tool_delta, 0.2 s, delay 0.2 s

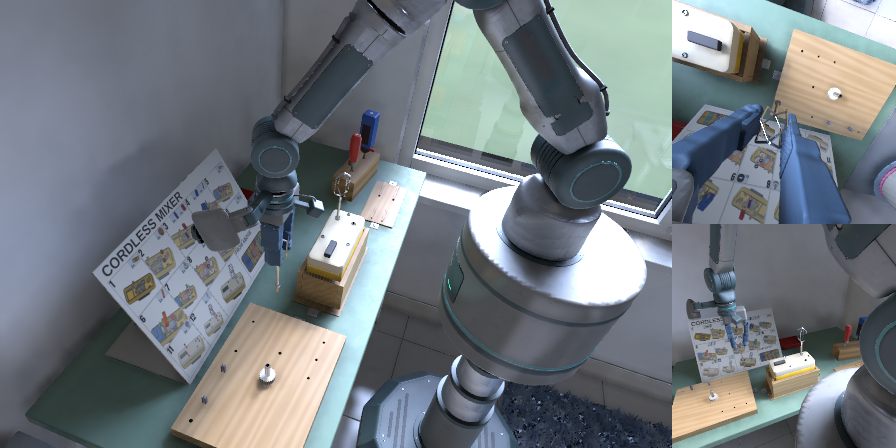R -50 656 638, 2 100 1, -32 1 -95, 27. Base. Camera 1661, 7 66 75, 99 -10 0

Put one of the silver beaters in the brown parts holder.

R469585541499499500473 B500500500
